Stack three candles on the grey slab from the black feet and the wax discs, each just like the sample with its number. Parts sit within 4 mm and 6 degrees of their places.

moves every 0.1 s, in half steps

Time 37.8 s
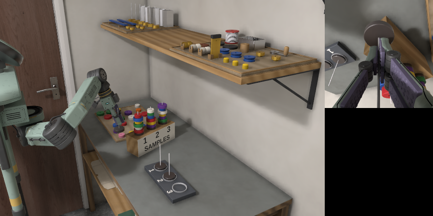C523 R449659585534594500500500600002e404631505

R566488384500508500500e443516447
R573488389500508500500
R579488396499508498500e465502475
R588488400499508498500e470484487
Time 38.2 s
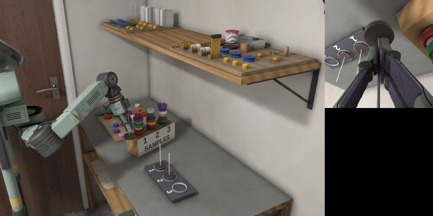C523 R464657562534594499506499600002e394634496

R592488404499508498500e486488496
R596488403499508498500
R595488409499506498500
R597486405499506498500
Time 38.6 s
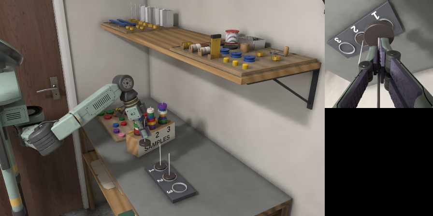C523 R484654542533594497510499599002e394633497

R596488406500506497500
R595488409499506496500
R598492406497506497500
R594508413497506497500
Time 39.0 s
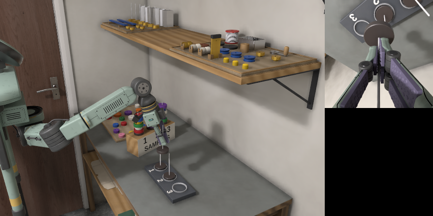C523 R503652522533594496514499599002e402632503

R589532414499506498500
R572572434499506498500
R547600459497506497500
R524608482
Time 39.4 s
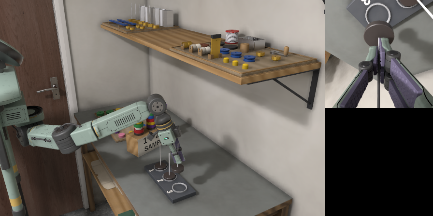C523 R516668509533594494518500598002e410638508

R509600495
R503576503
R501552504
R500524503
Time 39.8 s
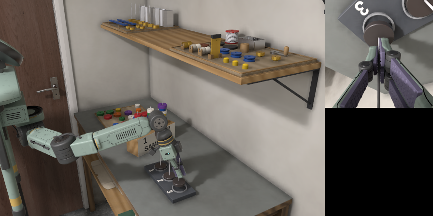C523 R517682509534594494519500598002e409647504

hold
hold
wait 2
R503508500500502500500
R504516502
